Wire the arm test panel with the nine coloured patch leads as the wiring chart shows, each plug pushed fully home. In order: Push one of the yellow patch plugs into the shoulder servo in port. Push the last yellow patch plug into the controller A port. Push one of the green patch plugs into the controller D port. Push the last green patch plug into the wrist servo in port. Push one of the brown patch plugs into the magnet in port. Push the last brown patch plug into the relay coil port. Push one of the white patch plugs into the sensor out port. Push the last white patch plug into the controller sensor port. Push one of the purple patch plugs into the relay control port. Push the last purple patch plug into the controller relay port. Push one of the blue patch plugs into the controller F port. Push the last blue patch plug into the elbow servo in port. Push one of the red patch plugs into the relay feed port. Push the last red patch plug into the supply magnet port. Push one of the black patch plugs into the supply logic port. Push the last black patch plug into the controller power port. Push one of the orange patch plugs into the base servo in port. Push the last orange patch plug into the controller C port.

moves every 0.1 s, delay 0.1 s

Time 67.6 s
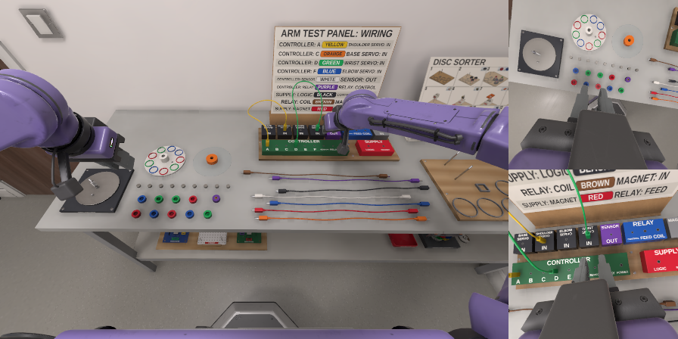C552 R565620387501581559599493508021e608550288 L428590324500593537600500500021e370553244 E500552

R519498435483484484500
R519500439482484484500
R519502442483485484500
R519502447483485484500
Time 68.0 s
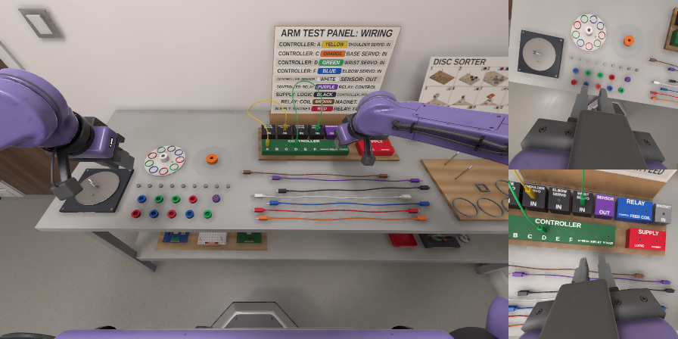C552 R571618368506589546595480525021e616547278 L428589324500593537600500500021e370553244 E500552

R519503450483485485500e511498483
R519503456482485485500e508499487
R520504460482485484500
R520504466483485484500
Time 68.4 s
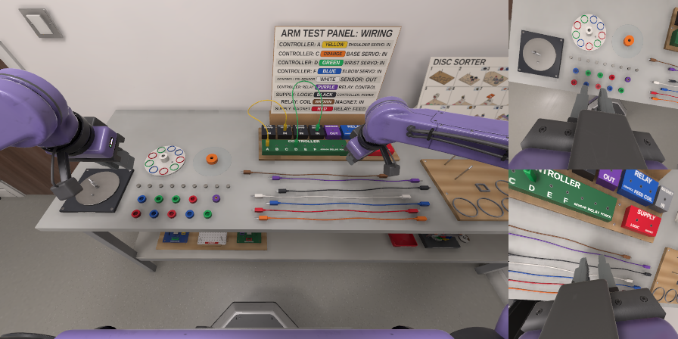C552 R576619352515593533586472543021e620547272 L428590324500593538600500500021e370553244 E500552

R519503471483484484500
R519503477483484484500
R520502483483484484500
R520503489483485484500
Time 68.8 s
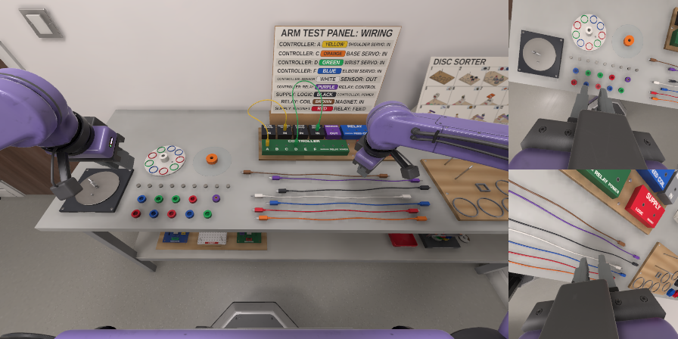C552 R582620343526595520572468561021e620545270 L428589324500593538600500500021e370553244 E500552

R520503494483485484500
R519503499483485484500
R519503504484485484500e485498520
R519503508484485485500e483499522
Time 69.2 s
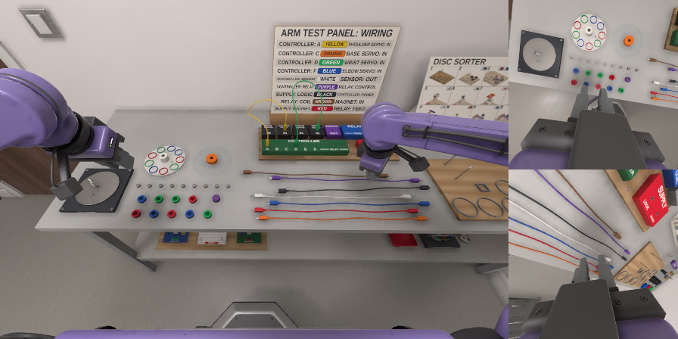C552 R588621340539592509556469577021e616543274 L428589324500593538600500500021e370553244 E500552

R519503512484485485500e482501523
R519503516484485485500e480502524
R519504519484485485500
R519505522484485484500
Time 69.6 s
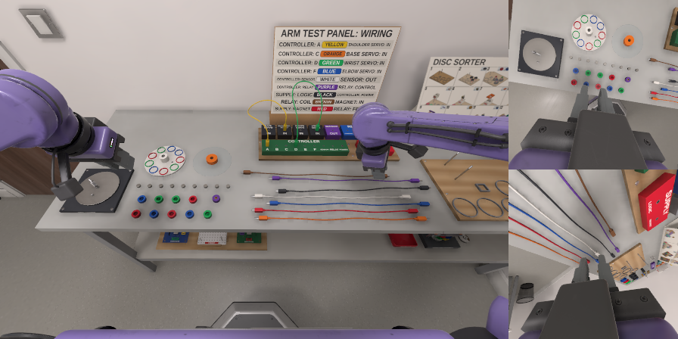C552 R594622343552585501538476589021e611543280 L428590324500593538600500500021e370553244 E500552

R519507523485484484500
R519511525485485485500
R519514526485485485500
R517521525487487487500
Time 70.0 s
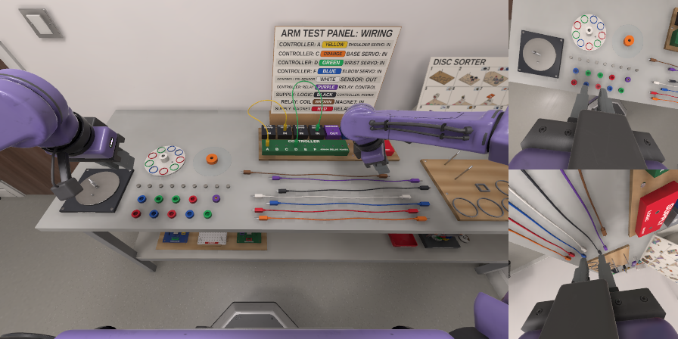C552 R600624350565576497520486597021e604545288 L428590324500593538600500500021e370553244 E500552

R515526523489488488500
R511529517492491492500e487526518
R507529511495494494500e491523513
R504521506
